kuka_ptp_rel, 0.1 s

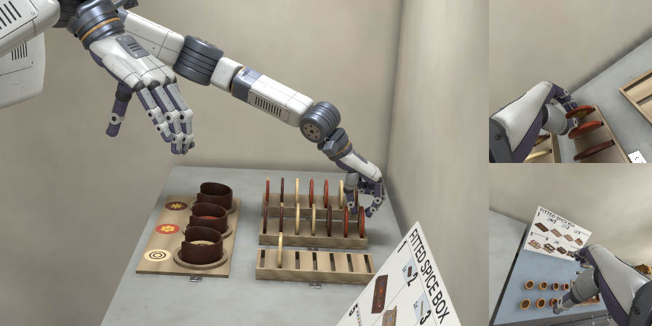R joints 74 46 -53 108 -124 95 -132, 587 -215 1217, 0 0 -100, 100 0 0, 96, tips 15 -12 123, 21 106 124, 4 106 125, -13 107 122, -28 104 102. L joints 57 40 -68 46 49 -41 39, 706 459 878, 0 0 -100, -92 -38 0, 16, tips 15 -31 124, 24 -62 125, 6 -62 125, -10 -40 66, -21 -39 59. Torso joints 819. Base. Camera 1105 -1005 1511, -40 85 -33, 90 44 2

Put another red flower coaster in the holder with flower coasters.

L: PTP_REL {A1 0.01, A2 -0.04, A3 0.00, A4 -0.08, A5 0.02, A6 0.02, A7 -0.04}
L: GRIP(13.7)
L: SET_thumb({thumb_x 0.0, thumb_y -2.8, thumb_z 0.6})
L: SET_index({index_x -0.6, index_y 3.2, index_z 0.8})
L: SET_middle({middle_x 0.0, middle_y 3.4, middle_z 0.5})
